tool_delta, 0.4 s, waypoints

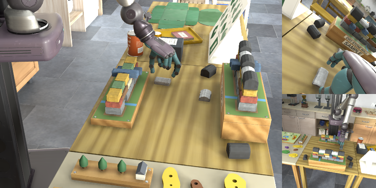R 82 579 1184, 0 100 0, 96 0 -29, 63, tips 14 8 125, 23 86 126, 6 86 126, -10 40 66, -22 39 59. Base. Camera 627, 0 49 87, 100 0 0

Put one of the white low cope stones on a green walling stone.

R500500532500501501500t500500500i500501500m500500500r500500500l500500500 B500500500
